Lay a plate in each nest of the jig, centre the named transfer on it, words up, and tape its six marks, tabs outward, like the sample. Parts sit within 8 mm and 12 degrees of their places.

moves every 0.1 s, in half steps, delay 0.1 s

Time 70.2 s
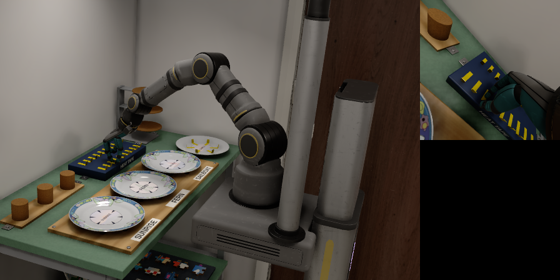C520 R435673672513599495407514535002t513529605i513550606m505537563e507581627

Ri501494500
Rt499505500i500494499
R500494500t500502499
R500482500t500504498i500495498m500500498
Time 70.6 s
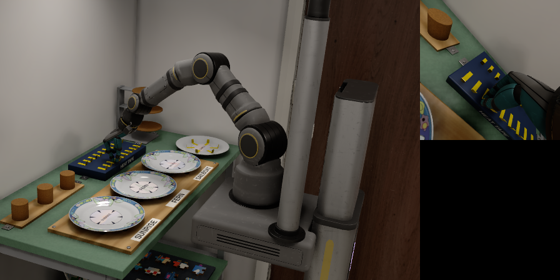C520 R435673672513599495407514535000t513533605i514545606m505537563e507581627

R500466494500502500500t501505498i501494498m500500497
R500448479500508500500
R501446448499524498500m500500498
R501462406499544498500
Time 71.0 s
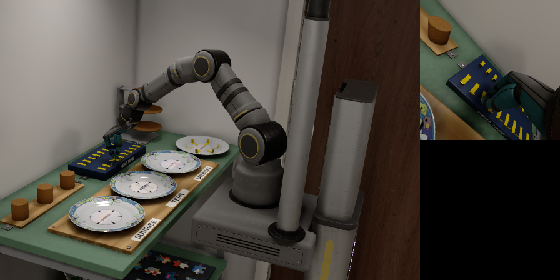C520 R435668670513599495408514537000t513534604i514543605m505537560e508579626

R502482368499562498500
R504494346500574500500
R506498338500580500500
R507498335501584502500
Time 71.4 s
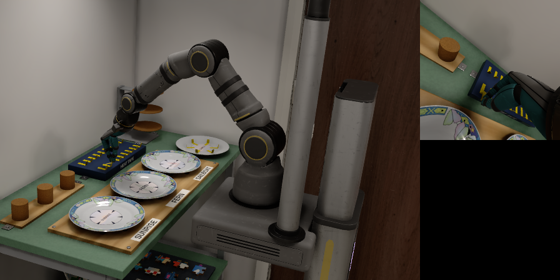C520 R436666651512599491423515562000t513534604i514543605m505537559e505570608

R507498333501588502500
R506498331502590501500
R506498329502592501500e504538325
R505498327504592501500
